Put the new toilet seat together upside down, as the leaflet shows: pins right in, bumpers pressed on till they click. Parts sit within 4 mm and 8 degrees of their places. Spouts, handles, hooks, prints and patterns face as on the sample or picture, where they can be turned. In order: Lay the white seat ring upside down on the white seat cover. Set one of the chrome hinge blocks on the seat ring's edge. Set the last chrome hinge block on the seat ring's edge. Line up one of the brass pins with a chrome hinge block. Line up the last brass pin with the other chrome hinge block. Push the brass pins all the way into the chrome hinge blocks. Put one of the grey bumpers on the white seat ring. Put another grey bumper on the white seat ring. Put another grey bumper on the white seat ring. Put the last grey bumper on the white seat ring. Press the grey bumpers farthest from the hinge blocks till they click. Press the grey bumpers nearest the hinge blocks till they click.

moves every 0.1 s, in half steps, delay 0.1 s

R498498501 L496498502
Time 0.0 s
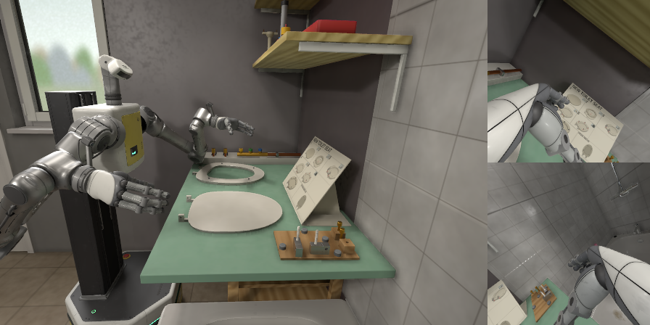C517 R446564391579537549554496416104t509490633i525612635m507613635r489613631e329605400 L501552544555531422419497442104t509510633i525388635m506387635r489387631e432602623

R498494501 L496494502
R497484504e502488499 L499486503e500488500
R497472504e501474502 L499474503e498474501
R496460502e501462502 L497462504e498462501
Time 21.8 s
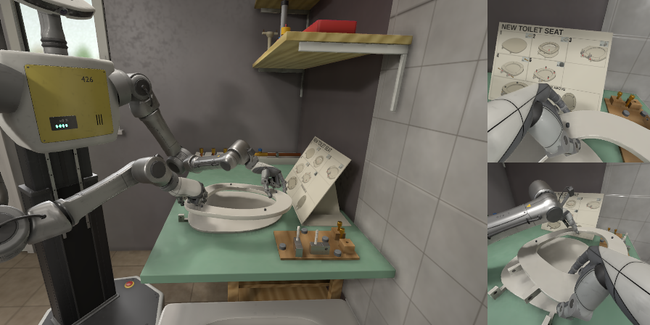C517 R457602452491585552599500516036t513515634i516587635m507548568r489546560e373576359 L537603477528579445412498453032t513483634i517417635m507451568r489453560e426588534

R505512504503472501500t503531493 L467512580503472501500t501474495
R504512503504474500500t503530493 L466510572504474500500t501474495e456512507
R503514501505476502500t502530493 L464510564504476500500t501474495e460510505
R502516499505478502500t502530493 L465512554505478502500t501475495e463508499
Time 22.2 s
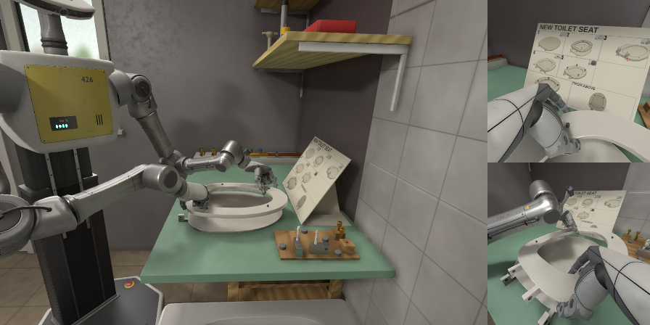C517 R458605453481584551594500535036t513515634i516587635m507548568r489546560e380568355 L531606494538580453423498436032t513483634i517417635m507451568r489453560e415591536

R500518500503482501500t502530493 L469514544505482502500t501474495e469508496
R499522498503488501500t502530494 L476518528504488500500t501474495e475506495
R497524499503492501500t502530494 L484524517502492499500t501474495e481506494
R497524499t502530494 L490524507502496499500t501475495i502523495
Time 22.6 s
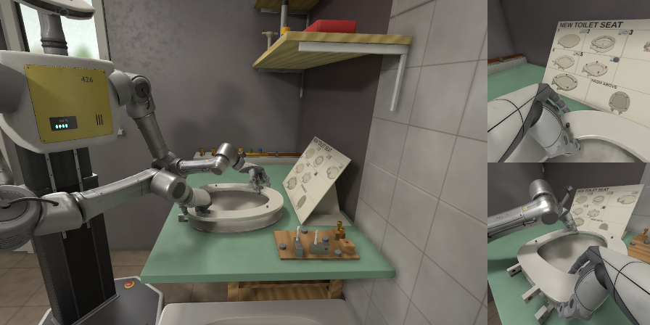C517 R458610454474582551589500546036t513515634i516587635m507548568r489546560e385563354 L526610503542581460431500427032t513483634i517417635m507451568r489453560e407593536

R496520497t502530494 L495520503t501475495
R496514497t502530493i504469493 L497512499t501474495
R496508497t502531493i504468493 L497506499t501475495
Rt502532493i504467492 Lt501475495
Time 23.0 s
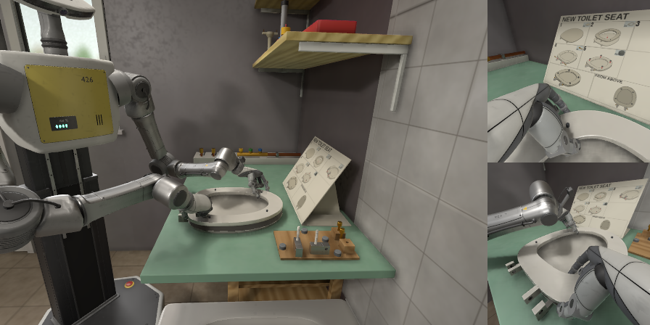C517 R458615454473582551588500547036t513515634i516587635m507548568r489546560e385564355 L525615504543581461432500426032t513483634i517417635m507451568r489453560e405593534

Rt502533492i503465491 Lt501475495
Rt502533492 Lt501475495
Rt502533492 Lt501475495
R497496499t502533492i505466492 Lt501475495
R499498498500500500500t502532493 L497496504t501475495
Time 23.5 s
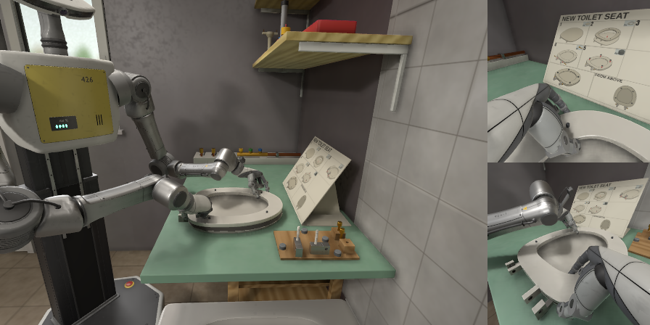C517 R458615454473582551588500547036t513515634i515587635m507548568r489546560e385564355 L525615504543581460432500426032t513483634i517417635m507451568r489453560e405594534

R500498500t502531493i505467493 L498498505t501475495
R500500504500498500500t501531493i503467492 L497500508500498500500t501475495
R500502504t502532493 L497502508t501475495
R499504503499498498500t502532493i503466492 L497504506t501475495
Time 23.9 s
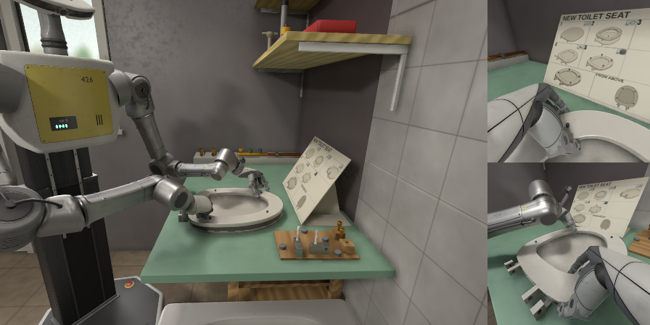C517 R459616454473582551588500547036t513515634i517587635m507548568r489546560e386564356 L526616505543581461433500426032t513483634i517417635m507451568r489453560e404594534

R498504501t502532493 L497504504t501475495
R497502499t502531493i504467493 L498502501t501475495
R497500499t502531493 L497498499t501475495
Rt502531493 L497496499t501475495
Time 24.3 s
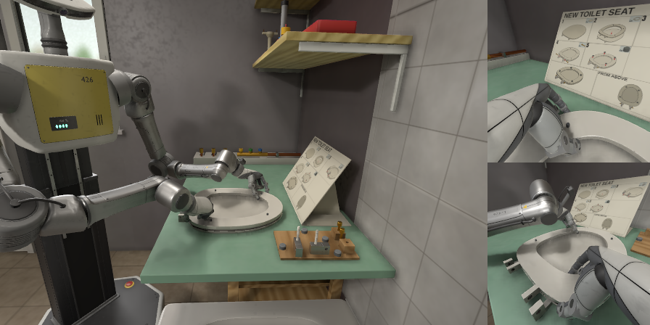C517 R459618454473582550588500548036t513515634i516587635m507548568r489546560e387564357 L526618505543581461433500426032t513483634i517417635m507451568r489453560e404594534

Rt502532493 Lt501475495
Rt502532493 Lt501475495
Rt502532493 Lt501475495
R496498500t501521497i502478497 L497496499t500483497i501515497
Rt500505500i500495500 Lt500496500i500504500
R497496499t500499500i500501500 L497494499t500501500i500499500
hold
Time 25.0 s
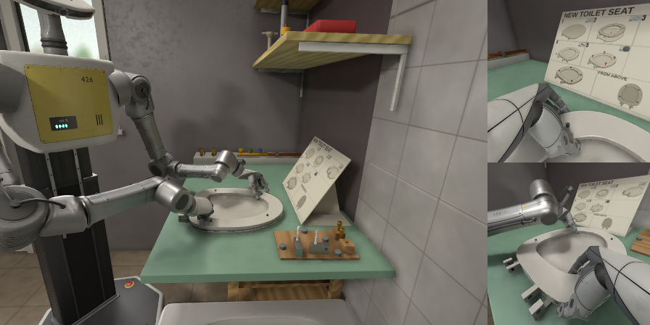C517 R459618455473582550588500548038t513514634i516588636m507548568r489546560e386564357 L526618505543581461433500426034t513484634i516416636m507451568r489453560e404594534

R497496499t500500499 Lt500501500
R497494499t500499500i501500500 L497494499i500499500
R497490499t499497500i500503500 L497490499t499503500i500497500
R497490499t499492500i500507500m500499504r500498504 L497488499t499506500i500492500m500501505r500502504
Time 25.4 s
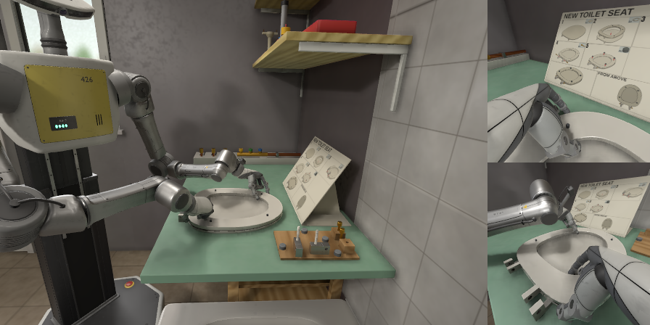C517 R459617454473582550588500548041t512512634i517590636m507548568r489546560e387564357 L526617505543581461433500426037t513486634i516414636m507451568r489453560e404594534

R497490499t499491500i500509500m500498508r500499505 L497490499t499508500i500490500m500501506r500501506
R497494499t499494500i500505500m500498508r500499507 Li500493500m500500506r500501506
Rm500500507r500499506 Lm500500507r500501506
Rr500499505 Lr500502505
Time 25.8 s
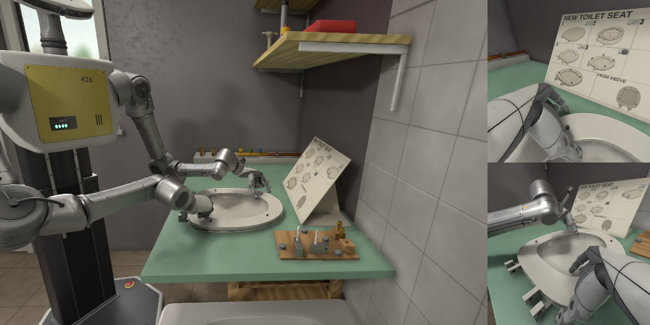C517 R459616454473582550588500548052t511504634i517598636m506546576r489545566e387564356 L526616505543581461433500426049t511493634i516405636m507452574r489455566e404594534

Rm500501503r500499504 Lm500501505
R497496499 L496496502
R497492499 L496492502r500500501
R499484494 L497484499
